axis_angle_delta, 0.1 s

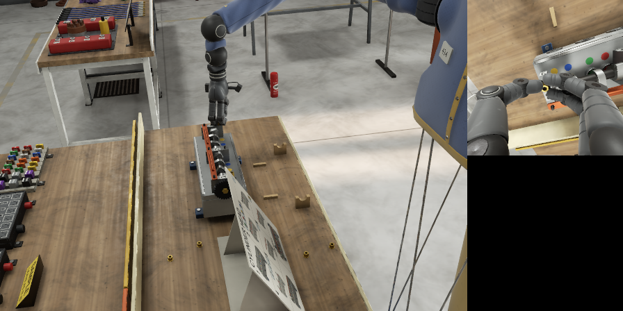R 677 -615 173, 0 -1 -100, 39 92 -1, 2, tips 0 -15 159, 15 5 157, -15 14 161. Base. Camera 873 1090 1081, -12 -84 -52, -98 17 -5

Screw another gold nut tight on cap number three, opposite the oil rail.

position: 0.3 0.4 -0.1; rotation: 0.01 -0.01 -1.00 23.4; gripper: 0.0; thumb: 0.0 0.7 -0.4; index: 0.0 0.0 0.0; middle: 0.0 -0.9 -0.4
base: 0.0 0.0 0.0
